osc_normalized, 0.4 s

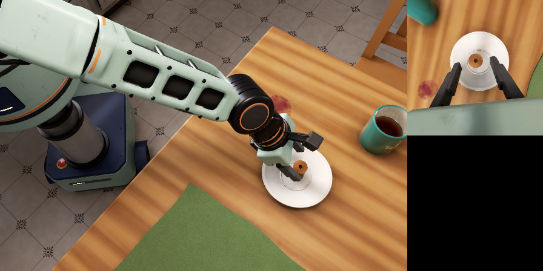R 398 683 68, 18 50 -85, 94 -34 0, 54. Camera 636 505 727, -45 -1 -89, 11 99 -7

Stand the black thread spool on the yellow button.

[-0.061, -0.175, 0.272, 0.000, 0.000, 0.000, -0.36]
